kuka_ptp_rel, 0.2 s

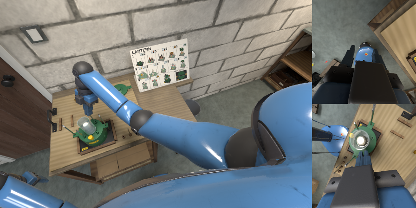R joints -31 47 65 24 -113 -87, 544 160 224, -22 30 -93, 80 60 0, 4. L joints 45 -2 117 0 -111 -8, 327 462 82, 6 6 -100, 60 -80 -1, 54. Torso joints 721. Base. Camera 97 -26 815, 52 -20 -83, -36 -93 0

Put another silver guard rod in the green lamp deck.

R: PTP_REL {A1 0.22, A2 -0.20, A3 -0.92, A4 0.35, A5 0.64, A6 -0.52}
R: GRIP(0.0)
L: PTP_REL {A1 -0.05, A2 -0.02, A3 0.04, A4 -0.02, A5 -0.01, A6 0.04}
